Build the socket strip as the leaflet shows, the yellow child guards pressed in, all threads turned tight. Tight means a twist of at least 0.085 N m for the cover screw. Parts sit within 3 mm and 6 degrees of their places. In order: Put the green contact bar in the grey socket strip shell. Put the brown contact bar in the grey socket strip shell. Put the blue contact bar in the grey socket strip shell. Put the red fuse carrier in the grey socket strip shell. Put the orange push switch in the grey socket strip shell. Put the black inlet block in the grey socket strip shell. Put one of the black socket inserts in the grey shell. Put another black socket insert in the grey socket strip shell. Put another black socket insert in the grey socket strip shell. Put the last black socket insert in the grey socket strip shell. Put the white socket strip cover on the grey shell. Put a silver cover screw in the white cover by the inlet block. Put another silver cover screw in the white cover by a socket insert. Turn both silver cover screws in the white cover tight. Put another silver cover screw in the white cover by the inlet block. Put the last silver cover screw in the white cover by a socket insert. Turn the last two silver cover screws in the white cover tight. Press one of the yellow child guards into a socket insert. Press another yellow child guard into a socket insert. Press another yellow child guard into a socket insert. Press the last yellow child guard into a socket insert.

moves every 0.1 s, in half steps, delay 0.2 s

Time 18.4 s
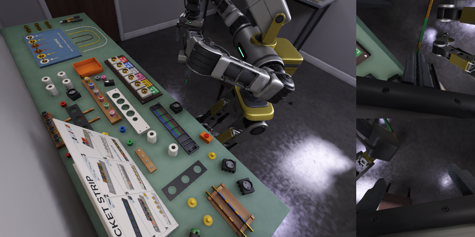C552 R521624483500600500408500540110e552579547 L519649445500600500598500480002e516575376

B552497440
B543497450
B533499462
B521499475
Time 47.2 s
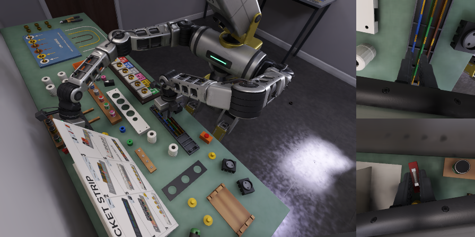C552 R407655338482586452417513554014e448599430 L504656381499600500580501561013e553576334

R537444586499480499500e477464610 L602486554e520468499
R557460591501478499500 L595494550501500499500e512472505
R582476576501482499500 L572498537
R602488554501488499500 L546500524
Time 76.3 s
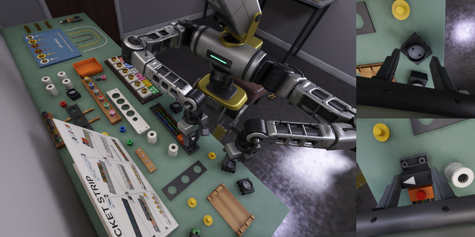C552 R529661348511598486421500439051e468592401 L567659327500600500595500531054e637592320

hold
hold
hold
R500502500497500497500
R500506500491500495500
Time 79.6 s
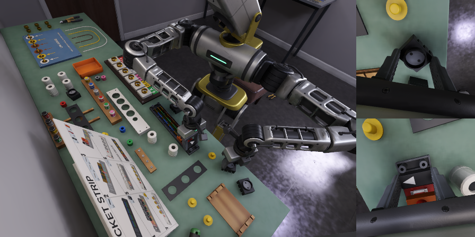C552 R529668348510598486420499440051e469596401 L568666327500600500595500531054e637594320

hold
hold
L500500500500500500493
L500500500500500500504
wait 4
R500480500 L500482500
R499456501e499468504 L500460500
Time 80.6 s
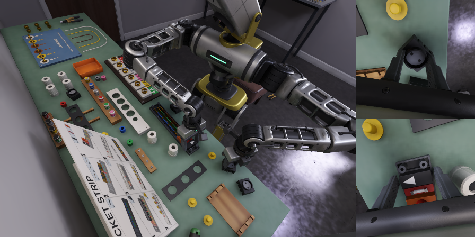C552 R529668348510598486420499440062e469596401 L568666327500600500595500530038e637594320

R488436513501500501500 L499434501
R474430531503500503500 L492420506500496500500e496472502
R454444555506500503500 L467428524500484500500e468462487
R434468580507500504500 L442446545500472500500e431456474
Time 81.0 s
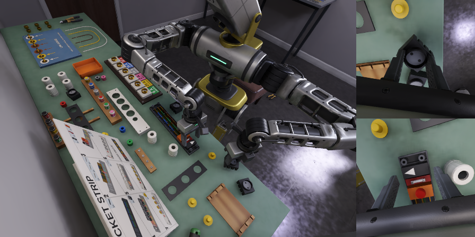C552 R526656351509599487420499440062e466588404 L567653327500600500595500531038e638591320

R423486592509500505500 L423470559501462499500e400450470
R421494596510500507500 L412486565500458500500
R420500598510500507500 L409496568500456500500
R421500596510500507500 L408500573501454501500
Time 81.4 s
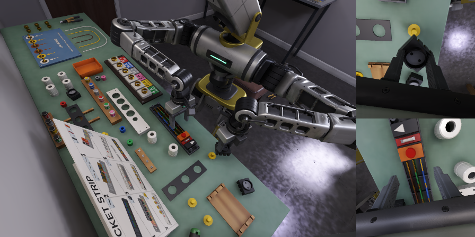C552 R511651370505600492420499440062e454584421 L552645338500600499584500554038e619581315

R427500590509500505500 L406500571501454501500
R436500580509500505500 L409502568501454501500e378474517
R451502558507500504500 L412504565499456501500e384476528
R467500538 L419508561499460501500e392488534
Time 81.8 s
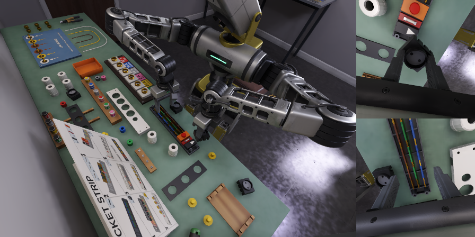C552 R495651389501600498420500440062e446585443 L532645354501600500561499579038e591575315

R485500519503500503500 L434516551501468501500e416500529
L452524537501476501500
L468536522500484503500
L481544512499490501500
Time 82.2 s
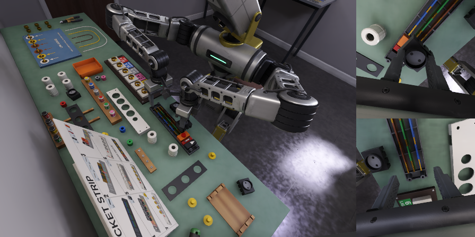C552 R491651394500600500420500439062e445585449 L517648365501600500540500592038e571574322

L492542506
L499534501
L500520500
hold
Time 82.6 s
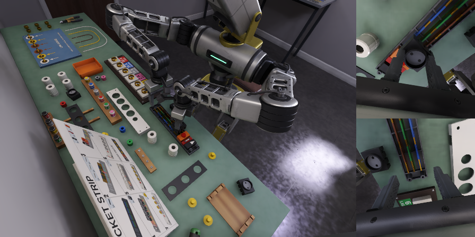C552 R491651394500600500420500440062e445585449 L515657367500600499536500593038e566579323

hold
hold
L500500500
L499504501497500497500
L497508500493500496500
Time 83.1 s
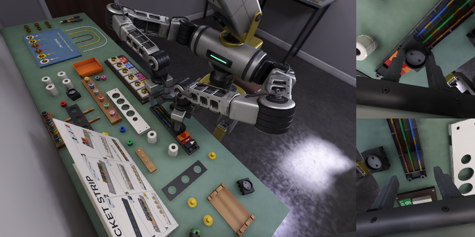C552 R491651394500600500420500440062e445585448 L515658367500600499536501593038e566579323

L497510500491500495500
L499512501493500496500
L499512501496500496500
L500500500500500500500
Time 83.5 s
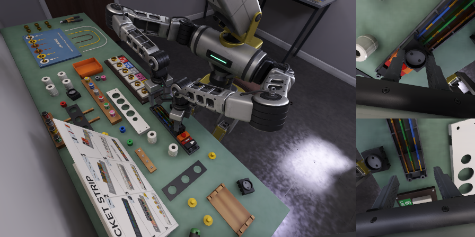C552 R491651394500600500420500440062e445585448 L514660367503600494536504593038e562579325

L500500500500500500500
hold
hold
hold
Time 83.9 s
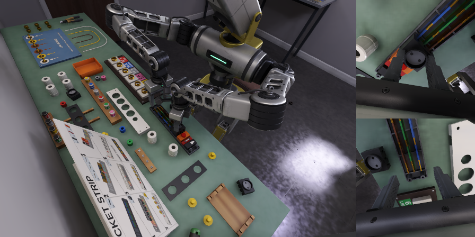C552 R491651394500600500420500440062e445585448 L514660367504600493536505593038e562579325

hold
L499506501499500499500
L500510500
L501512501
hold
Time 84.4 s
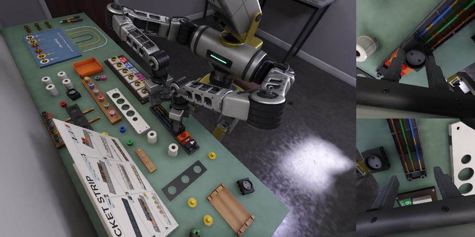C552 R491651394500600500420500440062e445585448 L514660367504600493536505593038e561579326

hold
L500512500500500497500
L500512500497498494500
L501514501496498493500
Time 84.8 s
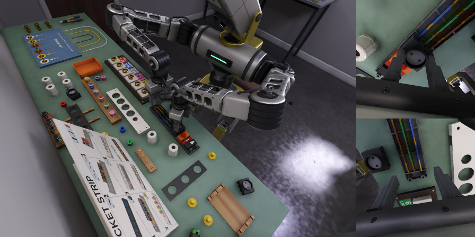C552 R491651394500600500420500440062e445585448 L514660367505600493536505593038e561579326

L501518501
L500522503
L499500499500500500500
hold
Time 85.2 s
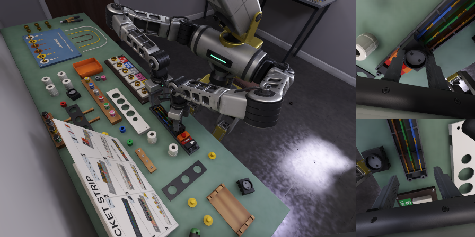C552 R491651394500600500420500440062e445585448 L514660367507599491535506593038e559579327

hold
hold
hold
hold
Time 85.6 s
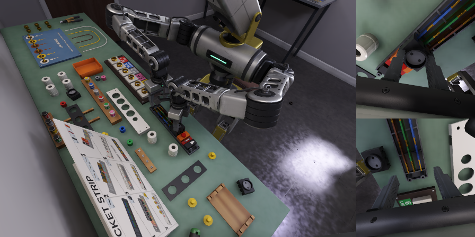C552 R491651394500600500420500440062e445585449 L514660367507599491535506593038e560579327

L501508501
L501514501
L500516500
hold
hold
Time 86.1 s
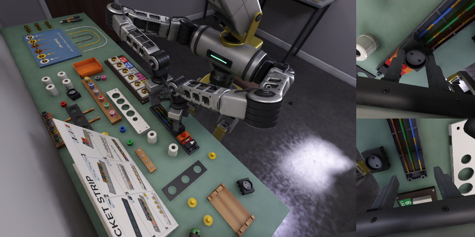C552 R491651394500600500420500440062e445585448 L514660367507599492535505593038e560579327

L503514500500500500500
L503510500503500500500
L504510501
L504512501497500497500
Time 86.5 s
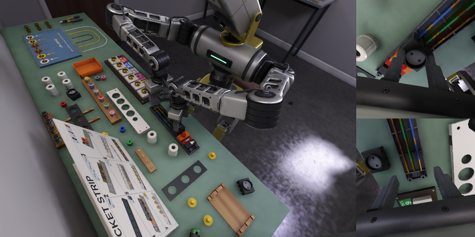C552 R491651394500600500420500440062e445585449 L514660367507600493535504593038e560580326

L504516501494500495500
L504522501496500496500
L500500500501500501500
L500500500501500501500
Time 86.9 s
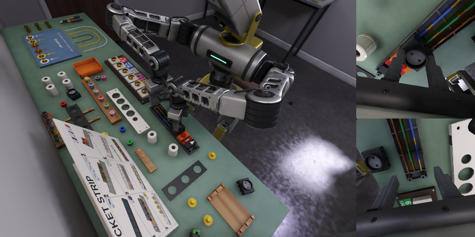C552 R491651394500600500420500440062e445585449 L514660367508599492535505593038e559580327

hold
L500500500
hold
hold
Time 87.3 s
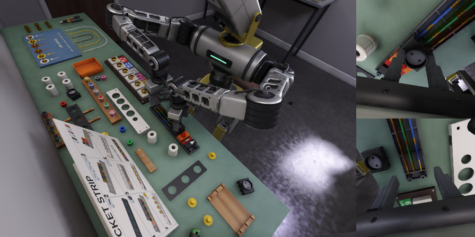C552 R491651394500600500420500440062e445585449 L514660367508599492535505594038e560580327

hold
L500508500
L500512500
L500514500
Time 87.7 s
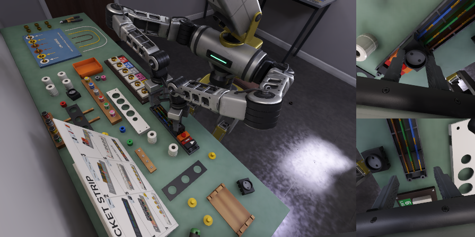C552 R491651394500600500420500440062e445585449 L514660367508599492535504594038e560580326

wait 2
L501512499
L501508499500500503500
L503508497499500501500
L503510497496500499500
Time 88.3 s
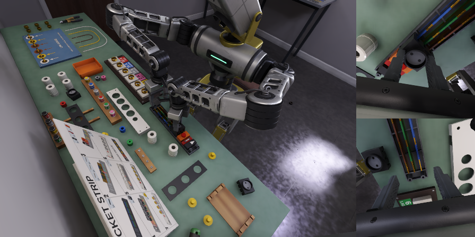C552 R491651394500600500420500440062e445585449 L514660367508599493535504594038e560580326

L501514499493500496500
L503520497
L499500499501500501500
hold
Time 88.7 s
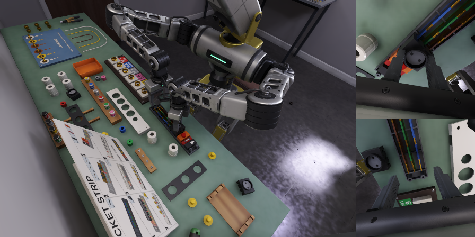C552 R491651394500600500420500440062e445585449 L514660367508599492535505593038e559580327

hold
L501500501
hold
hold
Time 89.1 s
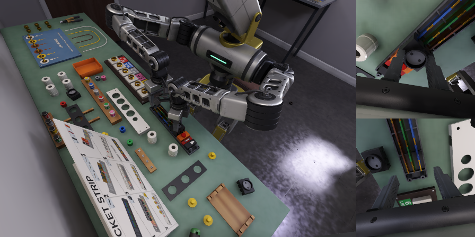C552 R491651394500600500420500440062e445585449 L514660367507599493535504594038e560580326

L500508500
L500512500
L500514500
hold
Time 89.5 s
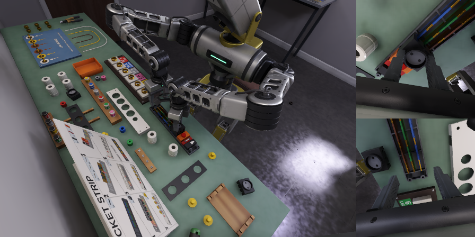C552 R491651394500600500420500440062e445585448 L514660367507600493535504593038e560580326

hold
L500512500
L501508499
L503508500
L503510500494500497500
L501514499
L503520497496500496500
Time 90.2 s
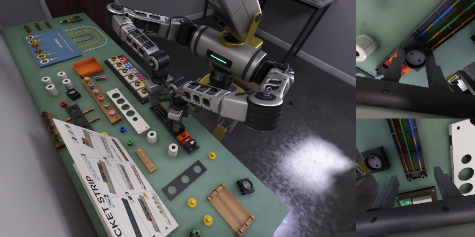C552 R491651394500600500420500440062e445585449 L514660367507600493535504594038e560580326

L500500500500500500500
hold
hold
hold
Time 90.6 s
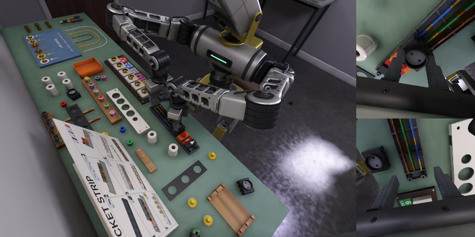C552 R491651394500600500420500440062e445585448 L514660367508599492535505594038e560580326

hold
hold
L499506499
L499512499
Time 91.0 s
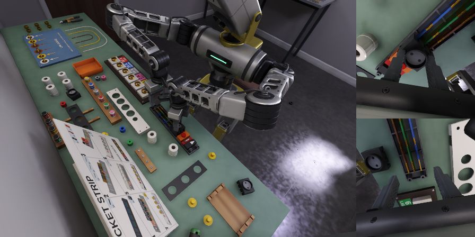C552 R491651394500600500420500440062e445585449 L514660367508599492535505593038e560580326

L500514500
hold
hold
hold
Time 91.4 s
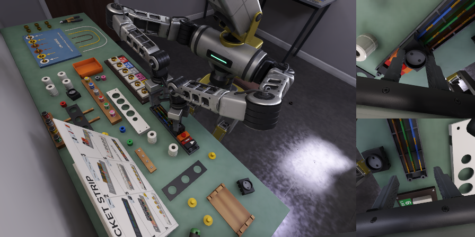C552 R491651394500600500420500440062e445585448 L514660367508599492535505593038e560581326

hold
L500510500500500500500
L501508499503500503500
L501508499501500501500
L501510499497500497500
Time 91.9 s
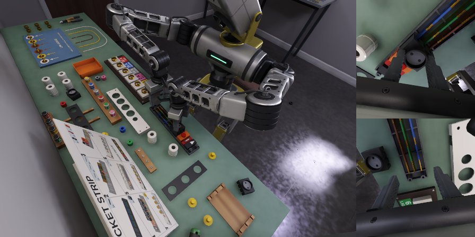C552 R491651394500600500420500440062e445585449 L514660367507600493535504593038e560581326

L501514499494500495500
L501518499
L499500499500500500500
hold
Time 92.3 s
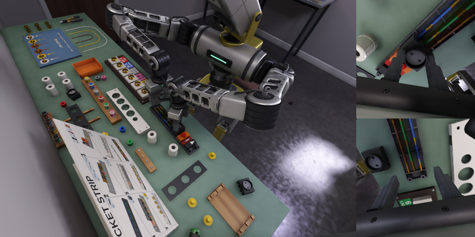C552 R491651394500600500420500440062e445585449 L514660367508599492536505593038e559581326

hold
L501502501
hold
hold
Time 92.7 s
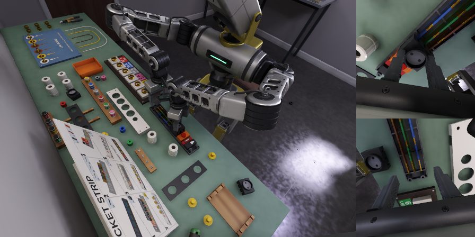C552 R491651394500600500420500440062e445585449 L514660367508599492536505593038e560581326

L500508500
L500514500
hold
hold
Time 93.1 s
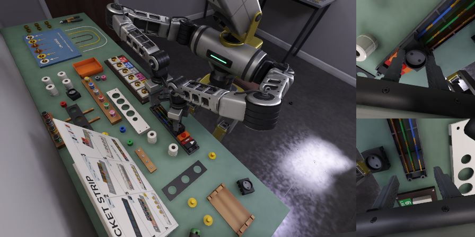C552 R491651394500600500420500440062e445585448 L514660367508599492536505593038e560581326

L500506500500500500500
L500498500
L499496499503500494500
L497496497508500488500
L496498496509498484500
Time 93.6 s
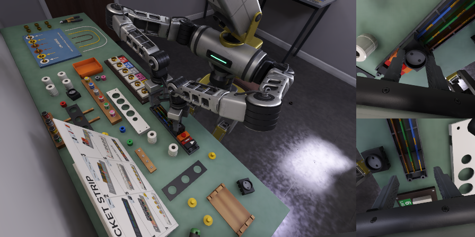C552 R491651394500600500420500440062e445585449 L514660367508599493536504593038e560581326

L497498497509498484500
L499498499
hold
hold
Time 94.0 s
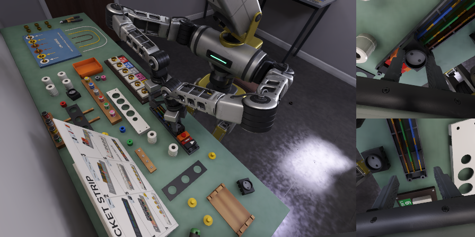C552 R491651394500600500420500440062e445585449 L513659367519598499535494594038e558584326

L500500500501500499500
L500500500503502497500
L499502499503500497500
L499502499501500496500
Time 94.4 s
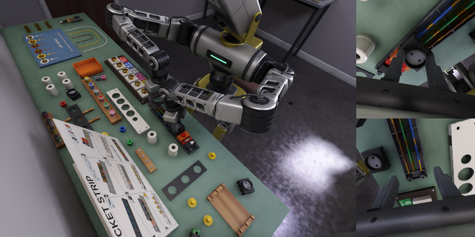C552 R491651394500600500420500440062e445585449 L513659367520598500535492593038e558584326

L501502499501500496500
L503502500501500499500
hold
L501500501
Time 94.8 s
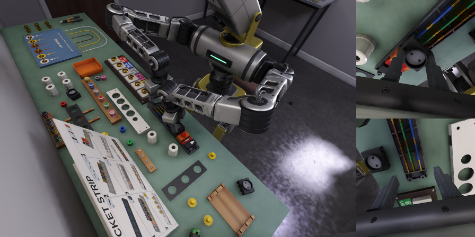C552 R491651394500600500420500440062e445585449 L513660366522597502535490593038e558585326

hold
L501500501
L500502500
L500504500
